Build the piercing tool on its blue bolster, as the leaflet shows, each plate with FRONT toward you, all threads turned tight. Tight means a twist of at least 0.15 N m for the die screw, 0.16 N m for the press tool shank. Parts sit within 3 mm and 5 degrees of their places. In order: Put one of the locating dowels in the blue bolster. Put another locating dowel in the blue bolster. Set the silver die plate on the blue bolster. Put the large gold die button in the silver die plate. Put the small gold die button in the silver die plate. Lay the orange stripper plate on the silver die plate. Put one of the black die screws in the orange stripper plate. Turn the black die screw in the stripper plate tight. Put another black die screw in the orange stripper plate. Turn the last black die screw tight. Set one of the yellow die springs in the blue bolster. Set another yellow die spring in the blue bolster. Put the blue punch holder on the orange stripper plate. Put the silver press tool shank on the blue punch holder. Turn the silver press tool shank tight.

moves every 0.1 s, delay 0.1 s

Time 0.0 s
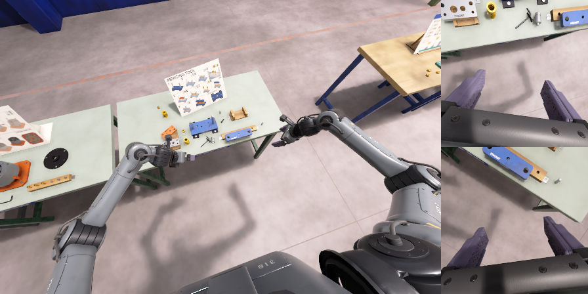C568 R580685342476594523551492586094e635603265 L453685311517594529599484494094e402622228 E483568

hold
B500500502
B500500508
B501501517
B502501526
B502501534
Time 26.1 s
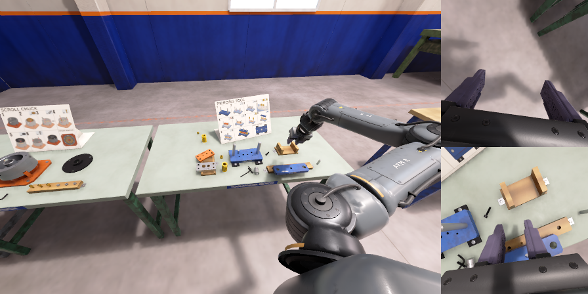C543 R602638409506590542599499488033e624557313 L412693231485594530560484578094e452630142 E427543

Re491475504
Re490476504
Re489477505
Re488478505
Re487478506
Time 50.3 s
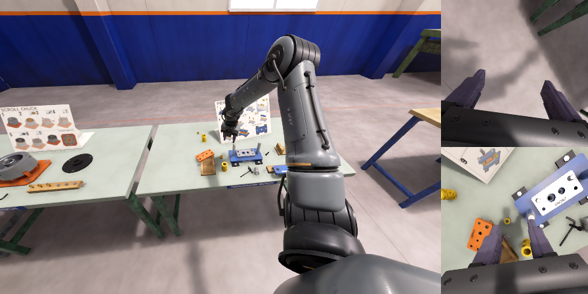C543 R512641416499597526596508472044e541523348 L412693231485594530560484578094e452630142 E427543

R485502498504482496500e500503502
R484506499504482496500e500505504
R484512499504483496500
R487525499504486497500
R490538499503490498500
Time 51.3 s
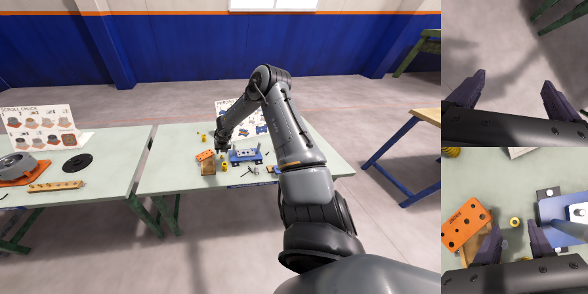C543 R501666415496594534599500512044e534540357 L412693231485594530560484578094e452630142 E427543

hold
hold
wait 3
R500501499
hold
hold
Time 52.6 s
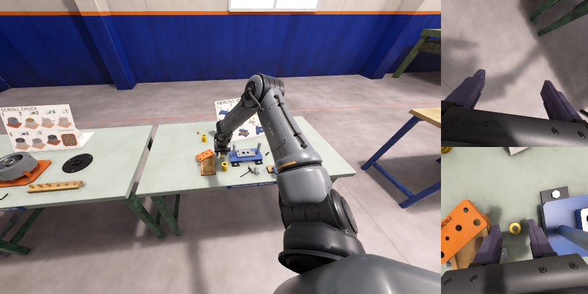C543 R501674418496594534599500512044e532546359 L412693231485594530560484578094e452630142 E427543

R500510504
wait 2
R500500500500500500460
R500500500500500500460
R500500500500500500460
hold
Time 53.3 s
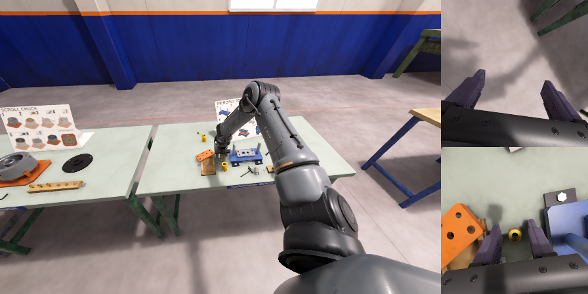C543 R501678419496594534599500512044e531551360 L412692231485594530560484578094e452630142 E427543

R500500500500500500461
hold
hold
hold
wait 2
R500483500
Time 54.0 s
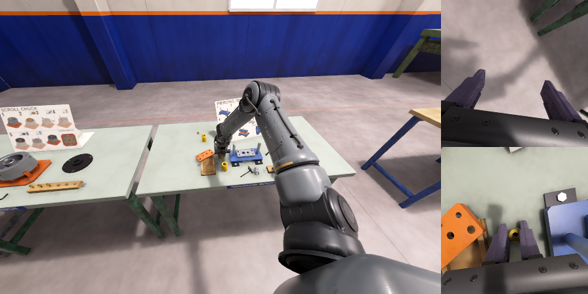C543 R501678419496594534599500512021e531551360 L412692231485594530560484578094e452630142 E427543

R500464500e505472492
R499453501e506464488
R500449501e507463485
R500448500e508463483
R502449500499498500500e509466482
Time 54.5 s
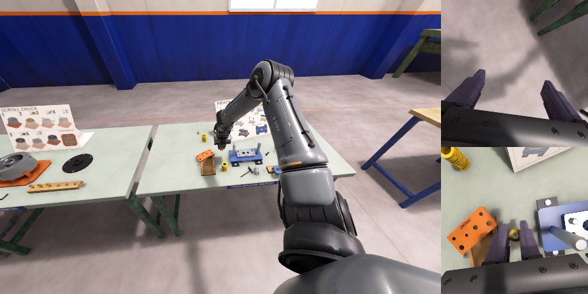C543 R501656419495594535599500512021e535536355 L412693231485594530560484578094e452630142 E427543

R510456500499493500500
R519466500499488499500
R525481500499484499500
R527493500499482500500
R527499500499482500500
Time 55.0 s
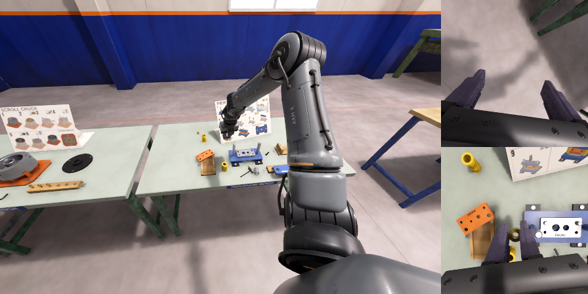C543 R510638419489594532595500532021e544521347 L412692231485594530560484578094e452630142 E427543

R527500500499482500500
R527500500500482500500
R527500500500482500500
R527502500500482500500
R527505500501483501500
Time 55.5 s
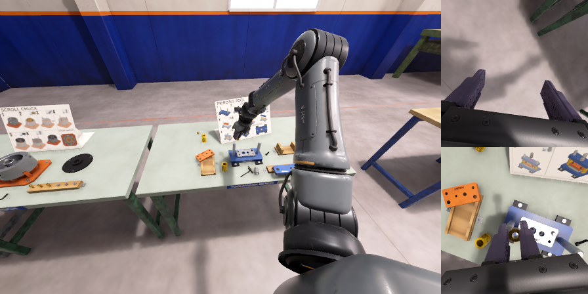C543 R526638420478594525576500565021e555520346 L412692231485594530560484578094e452630142 E427543

R525517500501484501500
R521530500501487501500e506520514
R512542500500492501500
R504548500500497500500
R500544500
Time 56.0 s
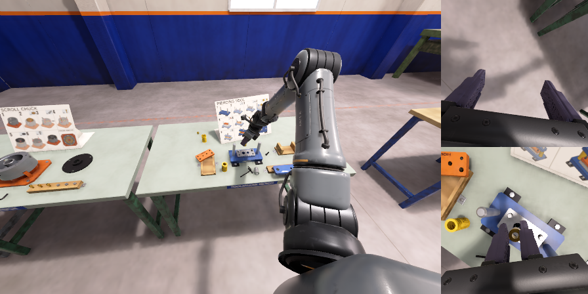C543 R535653420472594520561501579021e558529351 L412693231485594530560484578094e452630142 E427543

R499533499
R500519500
R500507501
hold
hold
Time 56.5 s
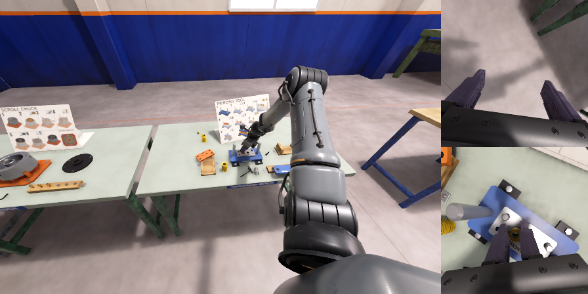C543 R535666420473594521561500579021e559540357 L412693231485594530560484578094e452630142 E427543

R500500499
hold
R500500500
R500502500
R500505499
R500506499
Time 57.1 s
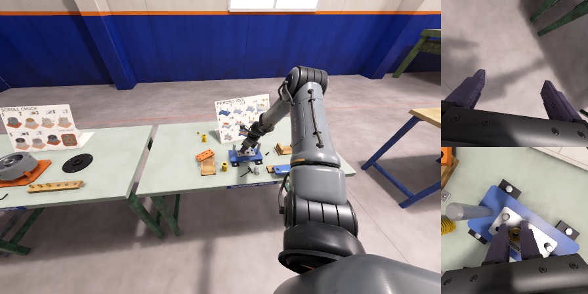C543 R535666420473594521561500579021e559540357 L412693231485594530560484578094e452630142 E427543

R500505500
hold
hold
hold
R500500499500500500510
hold
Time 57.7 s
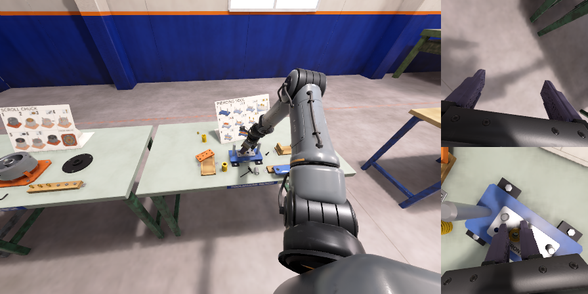C543 R535668419473594521561500579021e560542358 L412693231485594530560484578094e452630142 E427543

hold
hold
hold
R500500501
R500493501
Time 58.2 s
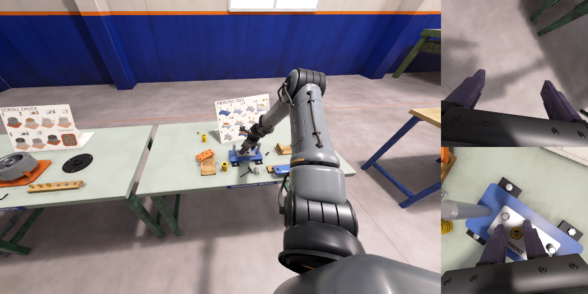C543 R535668419473594521561500579031e560542358 L412693231485594530560484578094e452630142 E427543

R500481500
R500469500
R500461500
R500457500
R500455500
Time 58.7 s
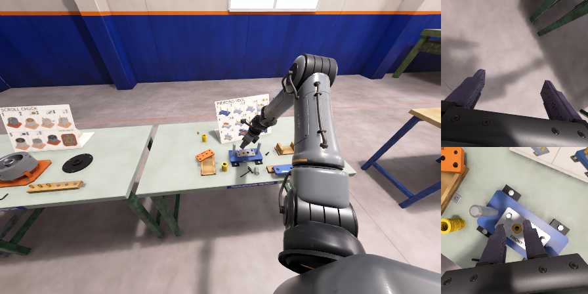C543 R535653419473594521561500579031e559532353 L412693231485594530560484578094e452630142 E427543

R500455500
R500454500
R500454500
R500454500
R500455500e497479480
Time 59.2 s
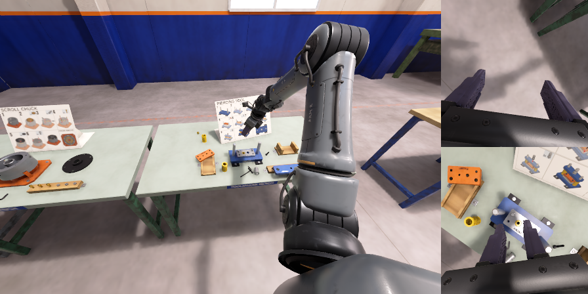C543 R535625419473594521561500579031e559514340 L412693231485594530560484578094e452630142 E427543

R500455501
R500465501
R500484500
R500497499
hold
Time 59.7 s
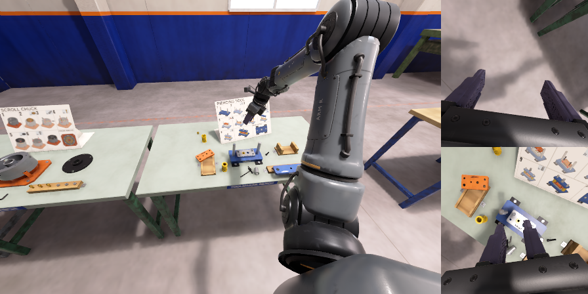C543 R535611419473594521561500579031e558508333 L412693231485594530560484578094e452630142 E427543

hold
B503501500
B510503500
B521506499
B532509499
B541511499
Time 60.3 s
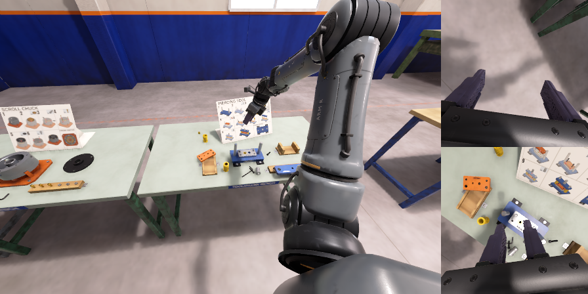C543 R535611419473594521561500579031e556508333 L412693231485594530560484578094e450630142 E427543

B549513500
B556516499
B560517499
B561517499
B561517499
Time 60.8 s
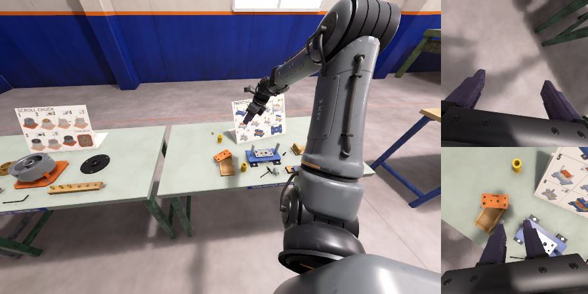C543 R535611419473594521561500579031e558508333 L412693231485594530560484578094e452630142 E427543

B560517499
B556516499
R500500500 B549514499
B541511499
B533509499
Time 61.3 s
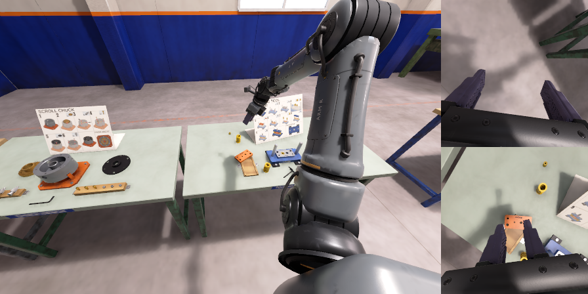C543 R535611419472594521561500579031e559509333 L411692231485594530560484578094e452630142 E427543

B523506500
B512503500
hold
hold
hold
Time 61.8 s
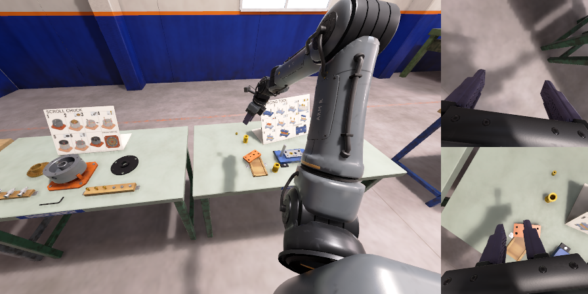C543 R535611419473594521561500579031e558508333 L412693231485594530560484578094e452630142 E427543

hold
hold
hold
hold
R500501500 L500501500
R500505500e500505500 L500505500e500505500
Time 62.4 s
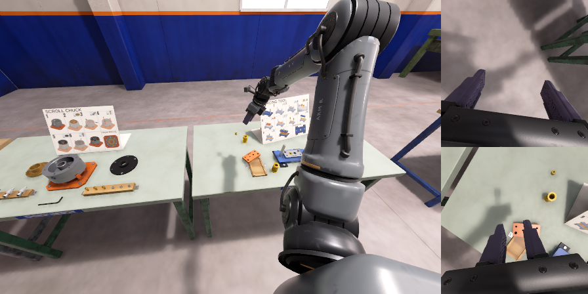C543 R535611419473594521561500579031e558509333 L412693231485594530560484578094e452630142 E427543

R500510500e500511500 L500510500e500511500
R500515500e500516499 L501515500e500516500
R500519500e500519500 L500519500e500519500
R500524500e500521501 L500524500e501521500
R500525500e500522502 L500525500e501521500
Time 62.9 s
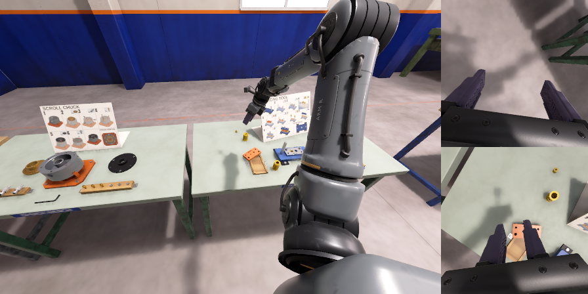C543 R535611419473594521561500579031e558509333 L412693231485594530560484578094e452630142 E427543

R500523500e500521501 L500523500e501521500
R500521500e500520500 L500521500e500520500
R500519500e500519499 L500518500e500519500
R500519500e500519500 L499519500e500520500
R500518500e500519499 L499519500e500519500
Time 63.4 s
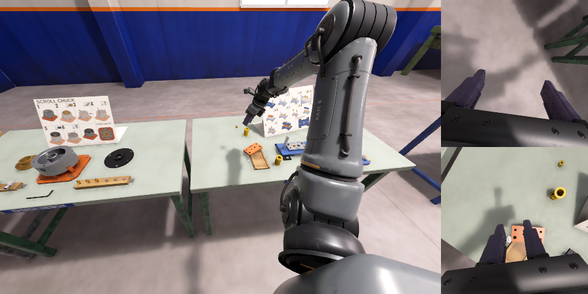C543 R535613419473594521561500579031e558509334 L412694231485594530560484578094e453630142 E427543

R500519500e500519500 L500519500e500519500
R500519500e500519500 L500519500e500519500
R500520500e500520500 L500520500e500520500
R500519500e500520499 L500519500e500520500
R500519500e500520499 L500519500e500520500
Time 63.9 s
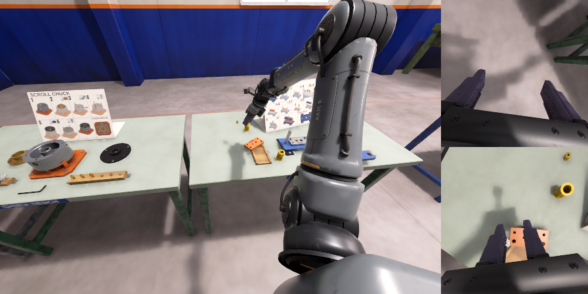C543 R535613419473594521561500579031e558509334 L412695231485594530560484578094e453630142 E427543

R500520500e500520500 L500520500e500520500
R500520500e500520500 L500520500e500520500
R500520500e500520500 L500520500e500520500
R500520500e500520500 L500520500e500520500
R500519500e500520500 L500519500e500520500
